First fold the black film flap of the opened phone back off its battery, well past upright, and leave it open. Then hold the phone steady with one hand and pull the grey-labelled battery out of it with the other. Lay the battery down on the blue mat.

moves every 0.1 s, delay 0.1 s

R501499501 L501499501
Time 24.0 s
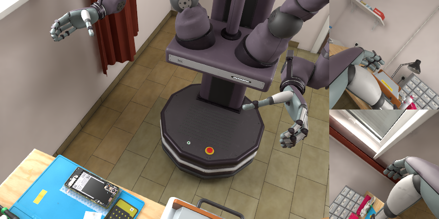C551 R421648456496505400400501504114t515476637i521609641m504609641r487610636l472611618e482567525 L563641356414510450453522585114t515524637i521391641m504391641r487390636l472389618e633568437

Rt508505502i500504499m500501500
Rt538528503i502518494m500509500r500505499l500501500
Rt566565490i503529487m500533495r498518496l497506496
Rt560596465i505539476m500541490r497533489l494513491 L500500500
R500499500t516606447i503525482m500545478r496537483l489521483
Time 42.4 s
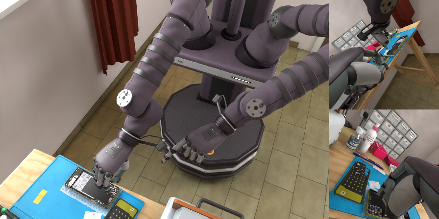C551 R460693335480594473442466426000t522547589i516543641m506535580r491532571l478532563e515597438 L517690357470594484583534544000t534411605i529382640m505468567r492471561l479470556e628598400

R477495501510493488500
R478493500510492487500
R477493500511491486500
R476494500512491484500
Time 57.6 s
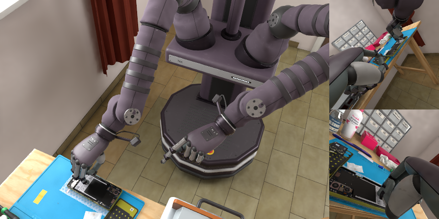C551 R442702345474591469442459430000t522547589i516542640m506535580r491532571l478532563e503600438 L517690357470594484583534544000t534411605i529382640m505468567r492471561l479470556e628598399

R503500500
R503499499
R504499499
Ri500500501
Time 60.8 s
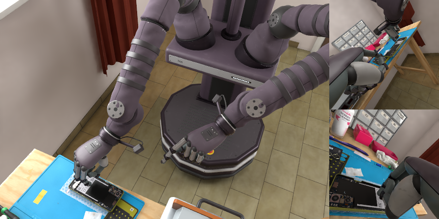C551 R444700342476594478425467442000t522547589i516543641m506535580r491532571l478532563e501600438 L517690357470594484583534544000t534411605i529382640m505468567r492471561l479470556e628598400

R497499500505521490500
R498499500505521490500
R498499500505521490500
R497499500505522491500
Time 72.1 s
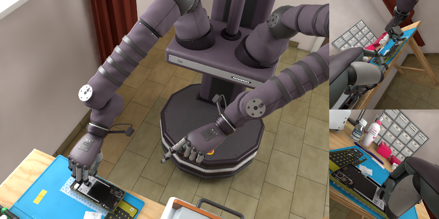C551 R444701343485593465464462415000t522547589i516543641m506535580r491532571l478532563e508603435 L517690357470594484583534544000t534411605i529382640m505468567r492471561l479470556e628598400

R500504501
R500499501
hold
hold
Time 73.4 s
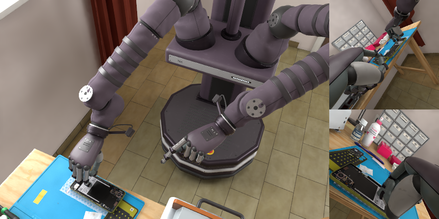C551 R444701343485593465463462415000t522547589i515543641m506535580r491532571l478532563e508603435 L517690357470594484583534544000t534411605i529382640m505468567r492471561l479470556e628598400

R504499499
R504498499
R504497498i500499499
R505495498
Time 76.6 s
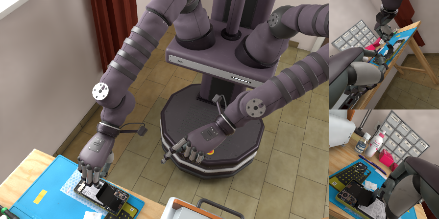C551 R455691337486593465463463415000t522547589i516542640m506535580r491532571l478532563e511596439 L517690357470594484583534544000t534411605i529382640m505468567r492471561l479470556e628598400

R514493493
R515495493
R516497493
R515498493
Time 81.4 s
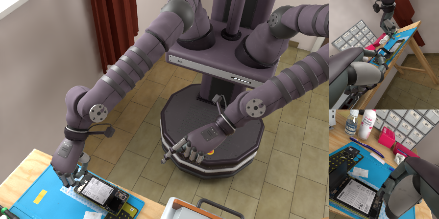C551 R441694339509599493452498412000t522547589i516542640m506535580r491532571l478532563e507618429 L517690357470594484583534544000t534411605i529382640m505468567r492471561l479470556e628598400

R507496493507500493500
R504497497
R502498499
hold
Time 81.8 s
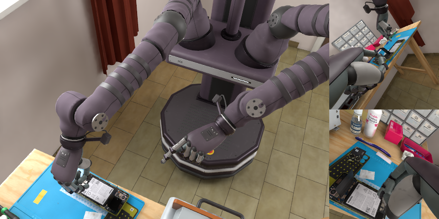C551 R444693337516599501453509412000t522547589i516542640m506535580r491532571l478532563e504623428 L517690357470594484583534544000t534411605i529382640m505468567r492471561l479470556e628598400

hold
L493501500
L484503498
L469507495500501500500
L455510493e461517482
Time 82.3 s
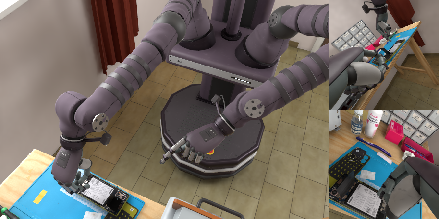C551 R444693337516599501453509412000t522547589i516542640m506535580r491532571l478532563e503623428 L515691357470594484583534544000t534411605i529382640m505468567r492471561l479470556e625600398

L444512491500502500500e450520481
L438513490e443522483
L438514488e439519488
L441514487499501500500e445525489
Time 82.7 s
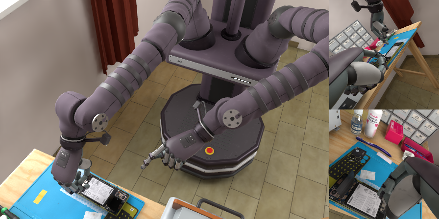C551 R444693337516599501453509412000t522547589i516542640m506535580r491532571l478532563e504623428 L498695354470594485584533543000t534411605i529382640m505468567r492471561l479470556e608605393

L450514483
L459514479499501501500
L468515475
L475515475
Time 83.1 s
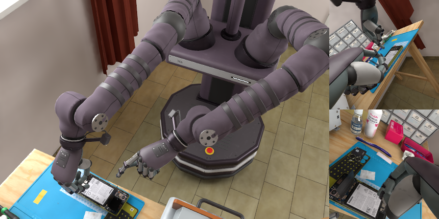C551 R444693337517599501453509412000t522547589i516542640m506535580r491532571l478532563e504623428 L481700348470594485585533542000t534411605i529382640m505468567r492471561l479470556e598618388

L482514479
L487513484
L494512491
L497511496
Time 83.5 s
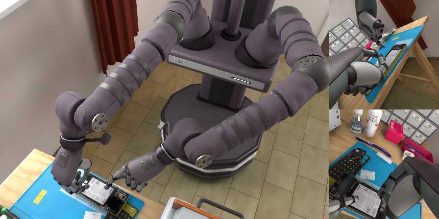C551 R444693337517599501453509412000t522547589i516542640m506535580r491532571l478532563e504623428 L475705342470594485584534542000t534411605i529382640m505468567r492471561l479470556e595631385

L499509499
L499507502
L497505504
L495502505
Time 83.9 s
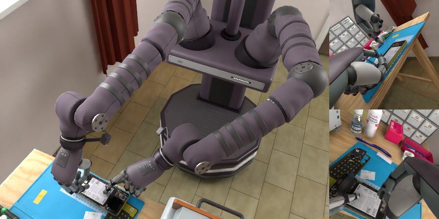C551 R444693337517599501453509412000t522547589i516542640m506535580r491532571l478532563e504623428 L474708341469594485584534542000t534411605i529382640m505468567r492471561l479470556e594633385

L492500507
L490500507
L488500508
L488499508
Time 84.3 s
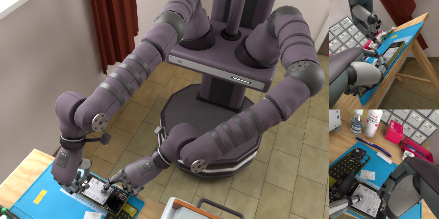C551 R444693337517599501453509412000t522547589i516542640m506535580r491532571l478532563e504623428 L472709342469594485584534542000t534411605i529382640m505468567r492471561l479470556e591632385

L490498508i501501501
L492496507
L496493505
L500490503
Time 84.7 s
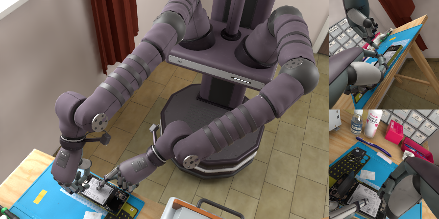C551 R444693337517599501453509412000t522547589i516542640m506535580r491532571l478532563e504623428 L469708344469594485584534542000t534411605i530382641m505468567r492471561l479470556e588630386

L505487503
L508487503i499500499
L509488503
L508491502
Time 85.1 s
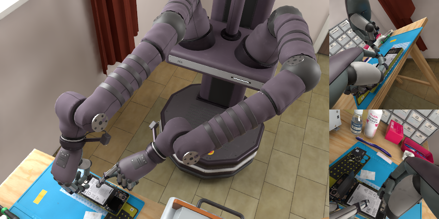C551 R444693337517599501453509412000t522547589i516542640m506535580r491532571l478532563e504623428 L470705345469594485584534542000t534411605i529383640m505468567r492471561l479470556e590627386

hold
L503497501
hold
hold
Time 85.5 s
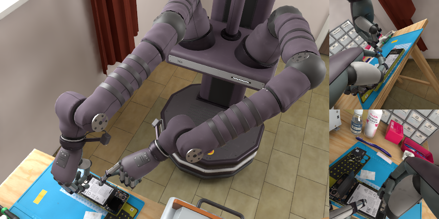C551 R444693337517599501453509412000t522547589i516542640m506535580r491532571l478532563e504623428 L471703345469594485584534542000t534411605i529383640m505468567r492471561l479470556e591626386

hold
hold
L501498502
L501498503
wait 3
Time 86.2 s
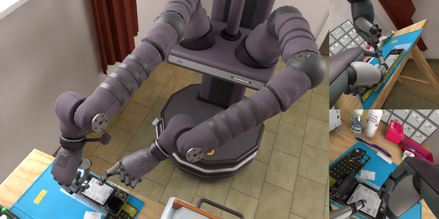C551 R444693337517599501453509412000t522547589i516542640m506535580r491532571l478532563e504623428 L471703345469594485584534542000t534411605i529383640m505468567r492471561l479470556e591625387

hold
L502501499
L504504496
L506508492
L508510489
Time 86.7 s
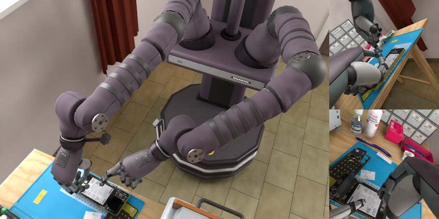C551 R444693337517599501453509412000t522547589i516542640m506535580r491532571l478532563e504623428 L472704344469594485584534542000t534411605i529383640m505468567r492471561l479470556e592627386

L508510490
L507510492
L505509496
L503508499
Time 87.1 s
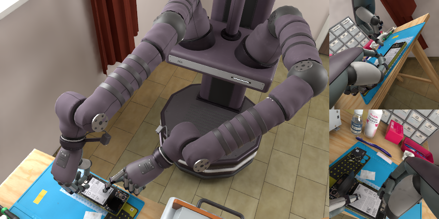C551 R444693337517599501453509412000t522547589i516542640m506535580r491532571l478532563e504623428 L474708341469594485584534542000t534411605i529383640m505468567r492471561l479470556e595632385

L502508502
L501506503
L499505505i500501501
L495504506
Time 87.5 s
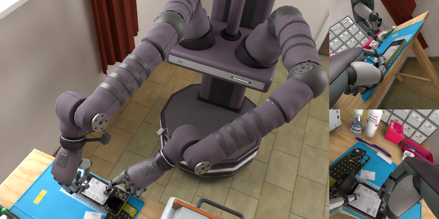C551 R444692337517599501453509412000t522547589i516542640m506535580r491532571l478532563e504623428 L475709341469594485584535542000t534411605i529380639m505468567r492471561l479470556e595633385

L492503508
L490502509i501505502
L489502509e485495504
L489502510i502506503e485498503
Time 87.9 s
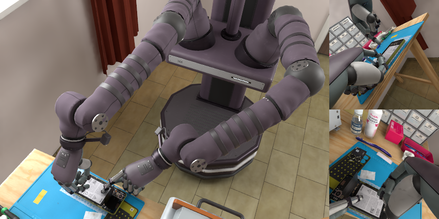C551 R444693337517599501453509412000t522547589i516542640m506535580r491532571l478532563e504623428 L472710343468593485584535542000t534411605i529379639m505468567r492471561l479470556e591631385

L491502509i502507503e487498503
L493502508e491501502
L496503506i501508502e493503501
Le496505500
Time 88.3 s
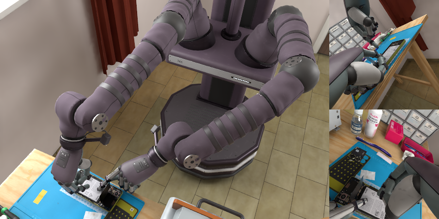C551 R444693337517599501453509412000t522547589i516542640m506535580r491532571l478532563e504623428 L469709344468593485583536542000t534411605i529381640m505468567r492471561l479470556e588629386

hold
hold
Ri500501501 Li502507502
Rt499499509i498510503 Li502507503
Rt498489533i497531506 L501503504
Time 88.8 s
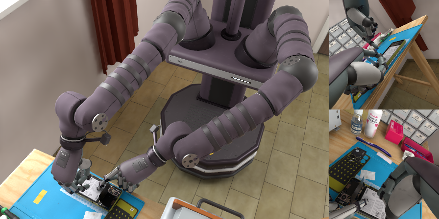C551 R444693337517599501453509412000t522547591i515545641m506535580r491532571l478532563e503623428 L469710344468593484583536542000t534411605i530381640m505468567r492471561l479470556e588629387

Rt495460549i498546504
Rt494439537i500553497 Li501508502
Rt496442513
Rt499469499i502519495
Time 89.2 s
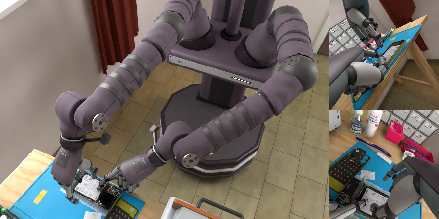C551 R444693337517599501453509412065t516489640i514603642m506535580r491532571l478532563e503623428 L469709344468593484583536542000t534411605i530382640m505468567r492471561l479470556e588629387

Rt500488497
Rt500496499 Li501508503
Rt499503501i500496500
Rt499517502i500487500 L501502504
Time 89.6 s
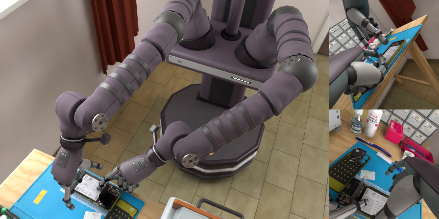C551 R444693337517599501453509412079t515477638i515608640m506535580r491532571l478532563e504623428 L469709344468593484583536542000t534411605i530382640m505468567r492471561l479470556e588629387

Ri500487500 L500501504
Rt500512500i500488500 L500498503500500498500
Rt500508499i500487500 L500495503500499498500
Rt500510500i500487500 L501492503
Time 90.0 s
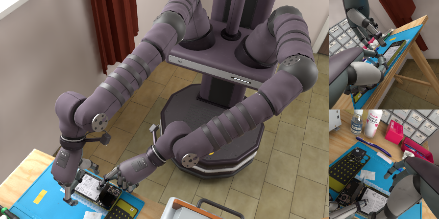C551 R444693337517599501453509412051t515496640i515590640m506535580r491532571l478532563e504623428 L469709344468594484583535542000t534411605i530384641m505468567r492471561l479470556e587628387

Rt500512500i500488500 L503489504500499498500
Rt500511500i500488500 L507487503i499503501
Rt500508500i500488500 L510486503i499499500
Rt500505500i500488500 L514489501i499494498
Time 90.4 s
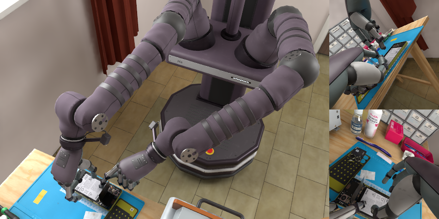C551 R444693337517599501453509412029t515510640i515574640m506535580r491532571l478532563e504623428 L470705345470594484583534543000t534411605i530389642m505468567r492471561l479470556e588625387

Rt500504500i500489500 L516493500
Rt500504500i500495500 L517498497i500496498
Rt500506500i500496500 L517502495
Rt500507500 L514506495
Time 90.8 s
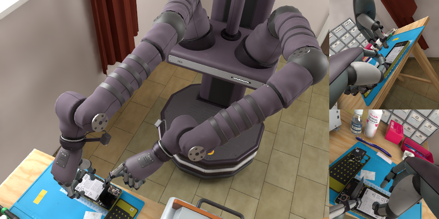C551 R444693337517599501453509412019t515515640i515564641m506535580r491532571l478532563e504623428 L475704344470594484584534543000t534411605i530383640m505468567r492471561l479470556e593623387

Rt501502499i501493498m500500499r500500499l500500499 L511508496
Rt500501500i500499500m500501500 L506509500
Rt500505499i500495499 L504509501
Rt500501500i499503501m500500501 L502510502
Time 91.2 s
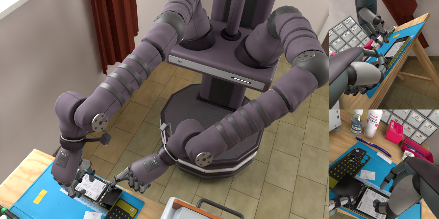C551 R444693337517599501453509412013t515520639i515560640m506535580r491532570l478532562e504623428 L478707343470594484584534543000t534411605i530383640m505468567r492471561l479470556e595625386

Rt500504499i500498499m500499500 L501510502
Rt500500501i500503501l500500501 L500511502
L500513503
L500514503
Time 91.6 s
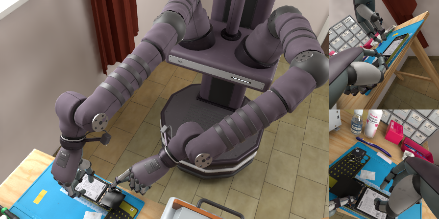C551 R444692337517599501453509412011t515522640i515562641m506534580r491532570l478532563e504623428 L478709343469594484583535543000t534411605i530378638m505468567r492471561l479470556e594625386

Rm500501500 L500515503i499503502e491505500
L501513502e493505500
L502512503e494504500
L502510503e496504500
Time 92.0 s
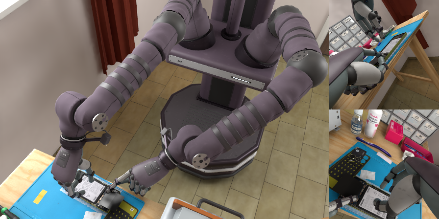C551 R444692337517599501453509412012t515522640i515562641m506535580r491532570l478532563e503623428 L477712342467593484583537542000t534411605i530371635m505468567r492471561l479470556e592625387

Li499510505e497503500
Li499512506
Li499514506
Li498518508
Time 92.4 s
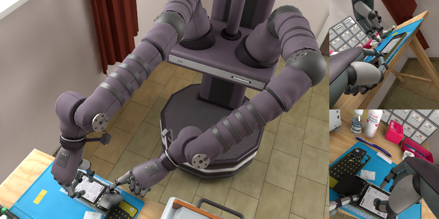C551 R444693337517599501453509412012t515522640i515562641m506535580r491532570l478532563e503623428 L477712342466593484583537542000t534411605i531372636m505468567r492471561l479470556e591624387

hold
R501501500 Li498518507
R504504497 Li497521508
R507509493 Li497522508
R511515489 Li497523508
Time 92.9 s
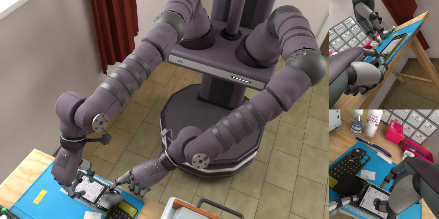C551 R445693336517599501453509412012t515522640i515562641m506535580r491532570l478532563e503624427 L477711342466593484582538542000t534411605i531374637m505468567r492471561l479470556e591624387

R513518487 Li497524508
R512518489 Li497525508
R509515493 Li497526508
R505511498 Li497527508
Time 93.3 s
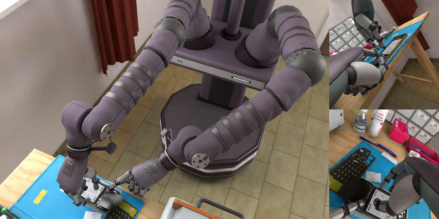C551 R448699332517599501453509412012t515522640i515562641m506535580r491532570l478532563e504629426 L477711342466592484582538542000t534411605i530376638m505468567r492471561l479470556e591624387

R503508501 Li497528508
R502505503 Li497529507
R502502504 Li496530507
R502500505 Li496531507
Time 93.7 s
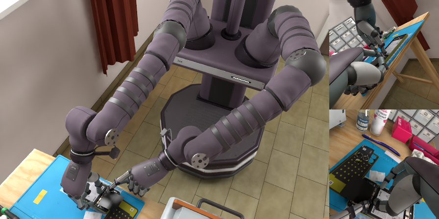C551 R449702332516599501453509412012t515522640i515562641m506535580r491532570l478532563e505629426 L476711342465592483582538542000t534411605i530379639m505468567r492471561l479470556e591624387

R503500505 Li496531507
R503500505
R503500506 Li496531507
R503499505
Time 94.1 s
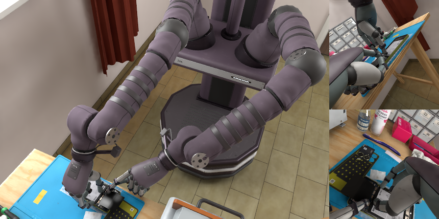C551 R450702333516599501453508412013t515522640i515565641m506535580r491532570l478532563e506627426 L476711342465592483582538542000t534411605i530381639m505468567r492471561l479470556e591624387

R504499505i499496499
R504500505
R504500505i500494498 Li497530506
Ri501493498
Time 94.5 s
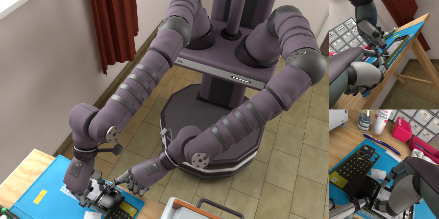C551 R451701334516599501453508412014t515522640i514567642m507535580r491532570l478532563e508626426 L476710342465592483582539542000t534411605i529383640m505468567r492471561l479470556e591624387

R502500504i501491498 Li497529506
Ri501490498 Li496529506
Ri501489497
Ri502487497 Li496528506
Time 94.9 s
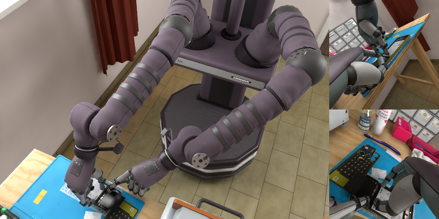C551 R451701335516599500453508412015t515522640i514568642m507535580r491532570l478532563e508625426 L476710342464592483582539542000t534411605i530384640m505468567r492471561l479470556e591624387

hold
Ri502486496 Li496527506
Ri502485496 Li496526506
Ri502484495 Li496525506
R503500503i502484495
Ri502483495 Li496524505
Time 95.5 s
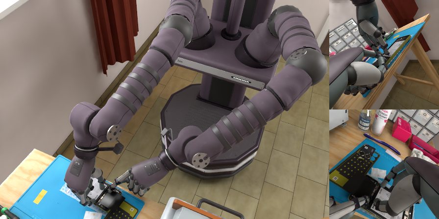C551 R451701335516599500452508412014t515522640i515567642m507535580r491532570l478532563e508625426 L476710342464592483582540542000t534411605i529385641m505468567r492471561l479470556e591624387

R504499504
Ri502482494
Ri502481494 Li497522505
Ri499504502 Li497522505
